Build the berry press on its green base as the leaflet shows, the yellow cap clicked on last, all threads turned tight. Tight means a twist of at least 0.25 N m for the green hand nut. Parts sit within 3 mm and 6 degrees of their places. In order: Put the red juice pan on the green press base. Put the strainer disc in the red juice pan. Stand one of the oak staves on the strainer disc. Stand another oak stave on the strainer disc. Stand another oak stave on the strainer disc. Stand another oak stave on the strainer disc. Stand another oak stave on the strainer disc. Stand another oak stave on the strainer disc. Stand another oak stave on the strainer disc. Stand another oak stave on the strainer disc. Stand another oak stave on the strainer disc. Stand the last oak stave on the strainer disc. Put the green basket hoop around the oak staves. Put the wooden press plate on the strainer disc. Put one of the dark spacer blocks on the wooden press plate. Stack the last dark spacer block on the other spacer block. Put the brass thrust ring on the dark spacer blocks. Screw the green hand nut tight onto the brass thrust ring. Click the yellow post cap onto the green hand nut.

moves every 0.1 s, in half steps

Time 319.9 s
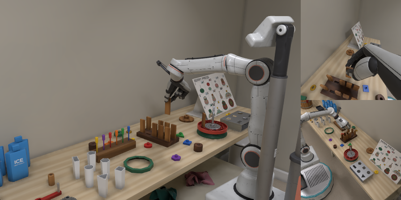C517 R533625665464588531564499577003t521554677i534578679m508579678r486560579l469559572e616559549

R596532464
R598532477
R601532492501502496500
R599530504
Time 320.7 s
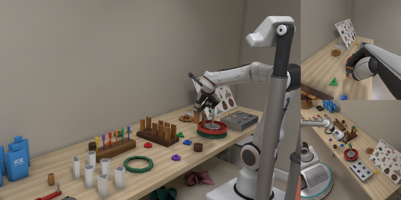C517 R575639666465588533564496576003t521554677i534578679m508579678r486560579l469560572e629561529

R588524542503502496500
R580526539
R550528525t504523492i496486495r499501500
R524530512
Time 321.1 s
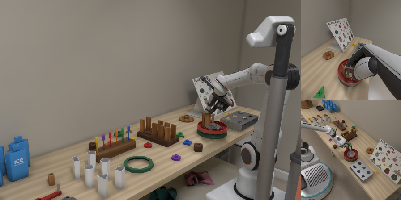C517 R591644673466588534564496576003t521554677i534578679m508579678r486560579l469560572e625560529

R508520503
hold
R500498500
hold
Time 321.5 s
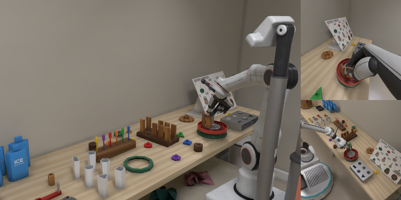C517 R592647674467588534565495576003t521554677i533578679m508579678r485561580l469560572e624560530

hold
hold
hold
R498500502
hold
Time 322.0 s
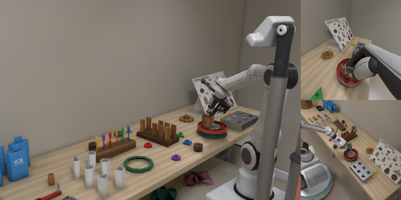C517 R592647674467588535565495576003t521554677i533578679m508579678r485561580l469560572e624560531

hold
hold
R500500500500502502500
R495500503499508504500
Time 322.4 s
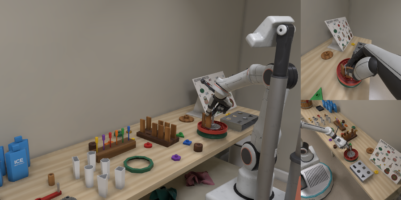C517 R591647674467588535566495575003t521554677i533578679m508579678r485561580l469560572e624560531

R495502503499510504500
R498504502
R500506500
R500508500500500502500
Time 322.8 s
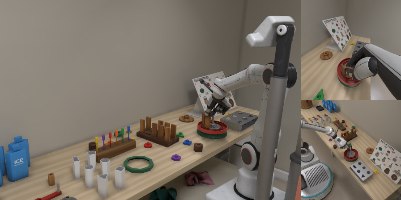C517 R591648675467587536569496572003t521554677i533578679m508579678r485561580l469560572e624560533

R500510500
R500510500
R500510498
R500510500
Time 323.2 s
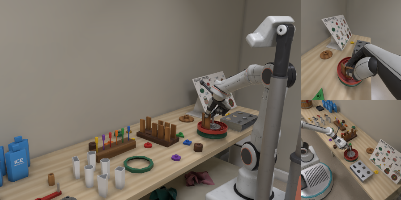C517 R590651675466587536569497572003t521554677i533578679m508579678r485561580l469560572e624560533

R500510500
R500510500
R500508500
hold
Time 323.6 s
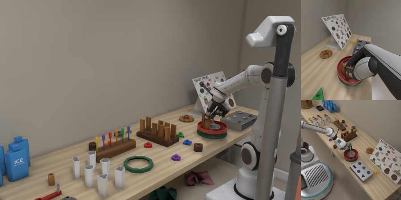C517 R590653675466587536569497573003t521554677i533578679m508579677r485561580l469560572e623559534

hold
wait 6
R502498500t502512496i499493497m500495497
Rt499500500i500499500m500499500
R500496500t500499500i500501500m500501500
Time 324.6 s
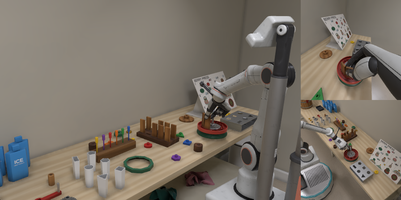C517 R591653675466587536569497572006t521552677i534579679m509580678r485561580l469560572e623560534

Rt500499500i499502500m500502500
R498496498t500499500i499502500m500502500
R499496496t500498500i500503500m500503500
R499496496t500493499i500509499m500508500r500500504l501497503
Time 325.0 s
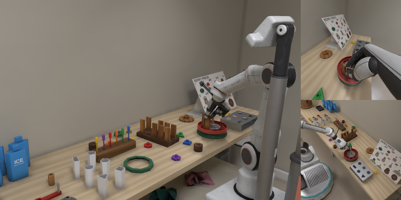C517 R590652674466587536569497572010t521551677i533581679m509582678r485561580l469560572e624560534

R498494498t500490500i501513500m500511500r500499506l500498504
R498478498i500509499m500507500r501495507l501497508
R496458497t500496500r500498507l501500505
R491434494r500501505l501500503
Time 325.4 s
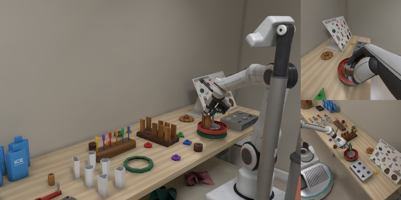C517 R590647674466587536569497572029t521541677i533592678m509592678r486557588l469556580e625560532

R479424490r500501505l501500502
R453444479498498500500i500499500r500500503l500500502
R426480470l500500502
R413510466498496500500r500499502l500500502
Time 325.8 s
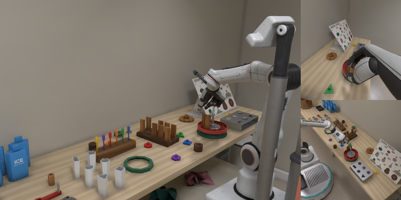C517 R578636669467587535569497573029t521541677i533591678m509592678r486558593l469557582e628561529

R411530466498496502500
R411538464496496501500
R411538464496496501500l501499501
R411538464496494501500
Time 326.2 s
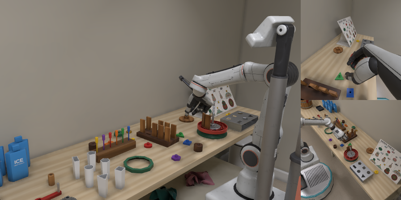C517 R559643661466588533567498574029t521541677i533591678m509592678r486557594l470556584e627560536

R411540464
R415538464498496502500
R424532468498496502500
R443524476
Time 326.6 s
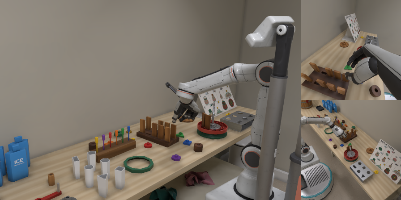C517 R543650654466588532566498575029t521541677i533591678m509592678r486557594l470555584e621559544

R460518485498496502500
R479508492
R494502497
hold
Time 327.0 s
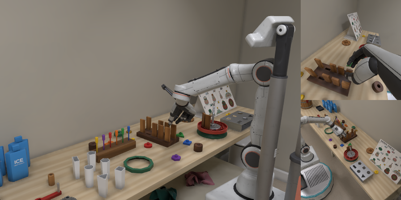C517 R538653652465588531565499576029t521541677i533591678m509592678r486557594l470555584e619559546

hold
hold
R507514505500500502500t500505500i500496500m500495500
R511528508
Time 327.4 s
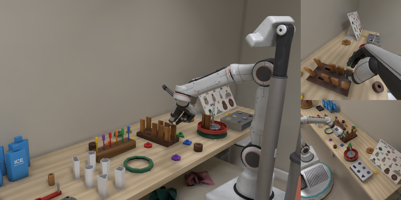C517 R539655653464588530565500576024t521544677i533589678m509589678r486557594l470555584e619559546

R509534508t500505500i500496500m500495500
R504530503t500504500i500496500m500495500
R502520500t500504500i500496500m500495500
R500508498t500504500i500496500m500495500
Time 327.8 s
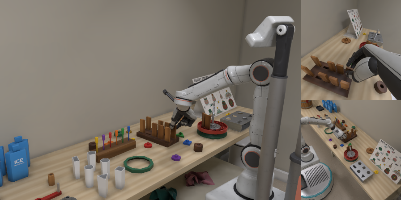C517 R539660653464588530564500576013t521549677i533584678m509583678r486557594l470555584e617559548

Rt500504500i500496500m500495500
Rt500504500i500496500m500495500
Rt500505500i500495500m500495500
Rt500500499i500495500m500500499
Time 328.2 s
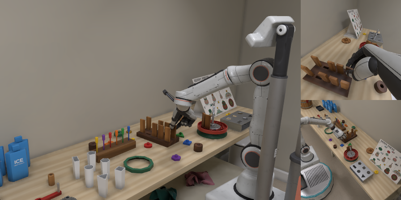C517 R539660653464588530564500576006t521552677i533580678m509579679r486557594l470555584e617559548

R502500500t500502499i500499500m500498499
Rt501511497i499497499m500495498r500500498l500500499
Rt502520494i499495497m500491496r500500496l501500496
Rt502525492i498490496m499489495r500500496
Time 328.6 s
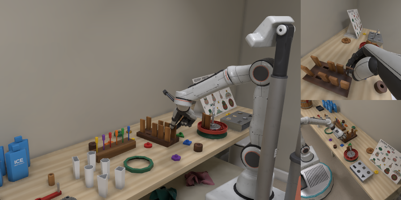C517 R539660653464588530565500576004t522553677i533579678m509578678r486557592l470555583e617559548

R502488500t502523492r500500496l501501496
R502468500m499488494r500500496l501501496
R506442501500498500500i498489496r500500496
R512422502500496500500r500501496l500501497
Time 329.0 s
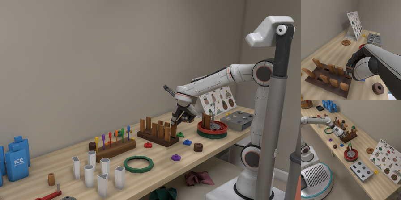C517 R540652653464588530564500577003t522554677i534579678m509578678r486557586l470557577e619559546

R531416508500490500500r500501496l500501497
R558428517500484500500
R581440525502478500500r500501496l500501497
R591450526504474501500
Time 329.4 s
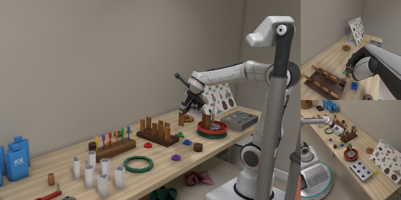C517 R550639657461588526555500583003t522554677i534579678m509578678r486558583l470558574e629560535

R589456524504474499500
R581464523502478498500r499502499l500501499
R573468521502480498500
R569468521504482499500
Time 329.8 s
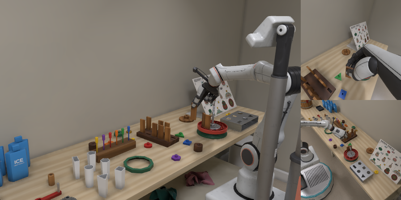C517 R570630662456588519537499593003t522554677i534579678m509578678r486559580l469559572e630562523

R564468520504482499500r499502499
R562472519502482498500
R562472519503484496500
R564470520505484497500
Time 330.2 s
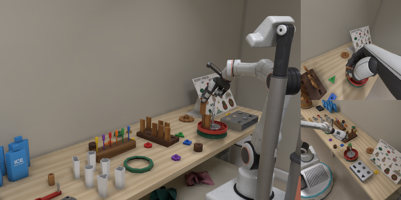C517 R583623666454588515525497597003t522554677i534579678m509578678r485561580l469559572e624562521

R564474520504482499500
R567490520502480498500
R573508523502478498500
R556542518502484498500
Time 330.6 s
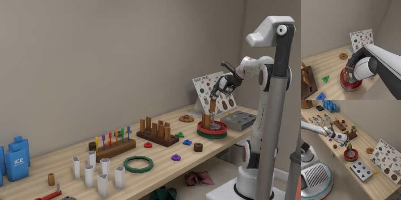C517 R598623671453588510510495599003t522554677i534579678m509578678r485561580l469559572e618561527

R529576509502492498500
R506596501
R500596498500498500500
R500578498500500500500
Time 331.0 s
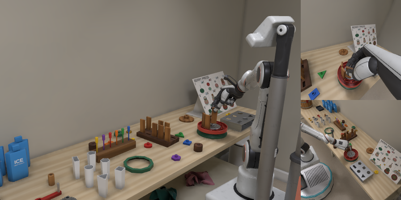C517 R600642671452588508507495600003t522554677i534579678m509578678r485561580l469559572e618560534

R500556500
R498530498
R498510498
hold
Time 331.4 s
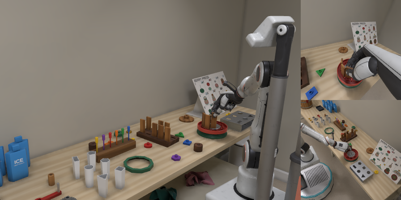C517 R599648671453588509508494600003t522554677i534579678m509578678r485561580l469559572e619559536

hold
hold
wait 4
R500500500498498500500
R500500500496496499500
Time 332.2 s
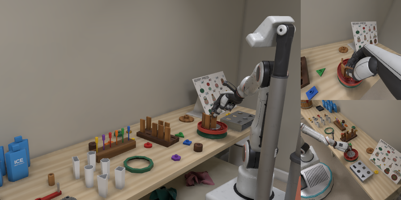C517 R599648671453588507507495600003t522554677i534579678m509578678r485561580l469559572e619559536

R502500500494496499500
R504500501494498499500
R502504500
R500506500
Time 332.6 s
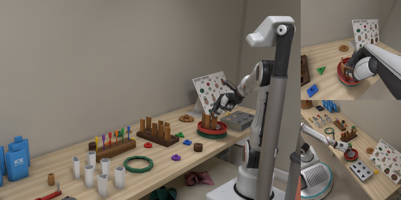C517 R600648671453588504506499600003t522554677i534579678m509578678r485561580l469559572e619559538

R500508500
R500510500
R500512500
R500510498
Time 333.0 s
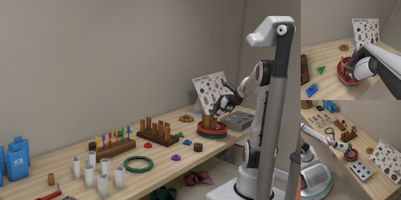C517 R600651671453588504505499600003t522554677i534579678m509578678r485561580l469559572e619559539

R500510498
R500510500
R500510500
hold
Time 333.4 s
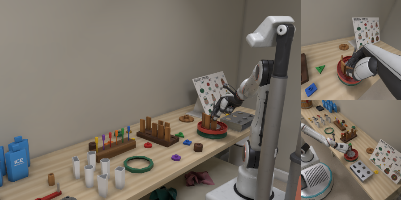C517 R600653671453588504505499600003t522554677i534579678m509578678r485561580l469559572e619559540

hold
hold
Rt502514495i498493497m499492496
R500498500t500503499i500498499m500498499
R500496500t500499500i500501500m500501500
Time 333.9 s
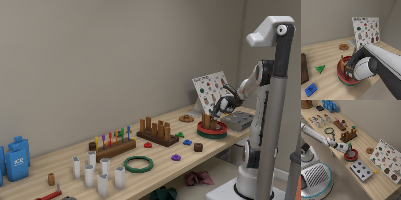C517 R600653671453588504506499600005t522553677i534579678m509579678r485561580l469559572e619559540

Rt500499500i500502500m500502500
R498496498t500499500i500502500m500502500
R499496496t500498500i500502500m500502500
R499496494t500494500i500506500m500507500r500499502l500499502
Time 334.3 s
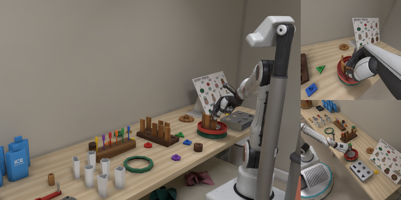C517 R600652670453588504505498600009t522551677i534582678m509581678r485561580l469559572e619559540

R501492494t500490500i500510500m500511500r500500505l501496504
R501476496i500508500r500498505l500499506
R500454498r500497509l501499504
R498428498r500498507l501499508
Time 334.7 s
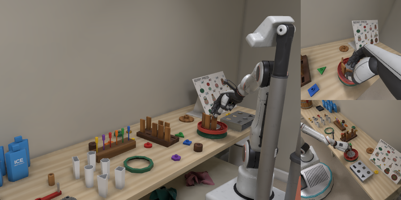C517 R600645670453588504506498600029t521541677i534591678m509592678r485558588l469557578e619559537

R496410497r500501505
R484400497500502500500r500500503l501499504
R469412494500506500500l501500502
R445452490500514500500r500499502
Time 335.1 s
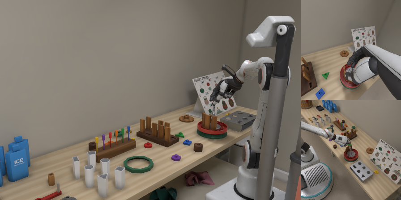C517 R595626669454588506510498599029t521541677i534591678m509592678r486558593l470555584e618560530

R427496487498518500500
R421522486498520502500
R429524487500518502500
R433526488500518502500
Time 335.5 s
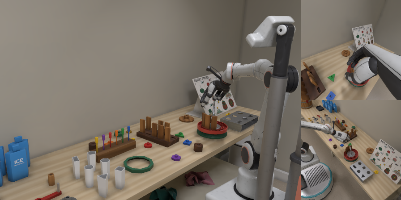C517 R580630667455589512524499597029t521541677i534591678m509592678r486557594l470555585e623561525

R433528488500518502500
R433528488500516502500
R435528488500516502500
R433528488500518502500
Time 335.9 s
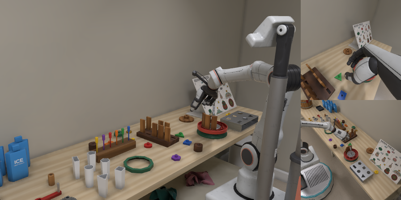C517 R565636664457588518536499593029t521541677i534591678m509592678r486557594l470555585e627561527

R429530489498518502500
R427532489498520502500
R415536487500522502500
R407540485500524502500
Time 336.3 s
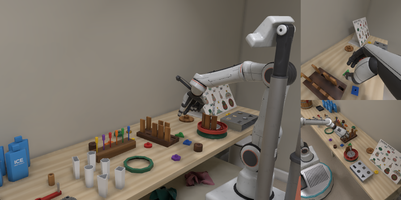C517 R548644661460588524550499587029t521541677i534591678m509592678r486557594l470555585e626559537

R405542485500524500500
R413536486500522502500
R433528488498516502500
R453520491498512502500
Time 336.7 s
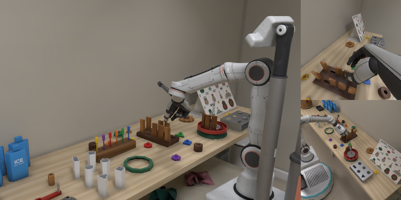C517 R531651659464588530563499578029t521541677i534591678m509592678r486557594l470555585e614559550

R476510496
R494502499
hold
hold
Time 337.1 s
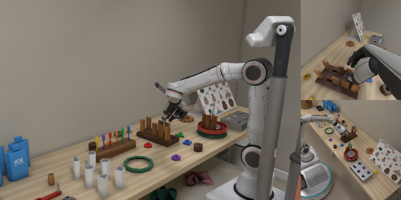C517 R529652659464588530564500577029t521541677i534591678m509592678r486557594l470555585e611560552

hold
hold
hold
R504498501
hold
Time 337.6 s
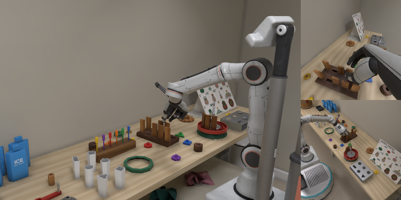C517 R529652659464588530564500577029t521541677i534591678m509592678r486557594l470555585e611559552

hold
hold
hold
R507518507500502500500t500506500i500495500m500494499
R512536514
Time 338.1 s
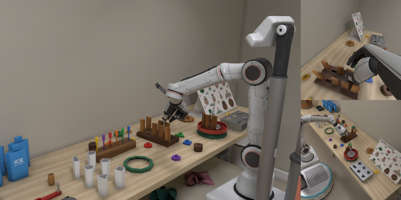C517 R530655660464588530565500576024t522544677i534589678m509589678r486557594l470555585e610560552

R510540512t500506500i500495500m500494500
R505530505t500505500i500495500m500495500
R502518498t500505500i500495500m500495500
R502508498t500505500i500495500m500495500
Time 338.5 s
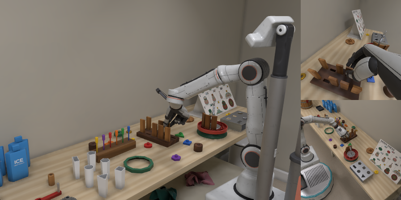C517 R531661661464588530564500576010t522551677i534582678m509582678r486557594l470555585e608560555

Rt500505500i500495500m500495500
Rt500505500i500495500m500495500
Rt500501500i500499500m500499500
Rt500510497i499496498m499496498r500500499l500500498
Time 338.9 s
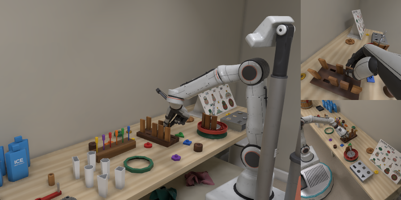C517 R531661661464588530564500576006t522552678i534580679m510580679r486557594l470555585e608560555

Rt501518493i498493497m499493496r500500496l501500496
Rt502524491i498489496m499490495
R500496500m499490495r500500496l501501496
R500476500i498489496m499489495r500500496l501501496
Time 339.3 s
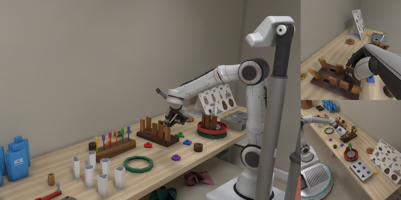C517 R531660661464588530564500576003t522554677i534579678m509579678r486557589l470556580e608560555

R504450499r500501496
R516424501500496500500r500501496l501501497
R530412503500488500500r500501496l500501497
R554422508502476500500
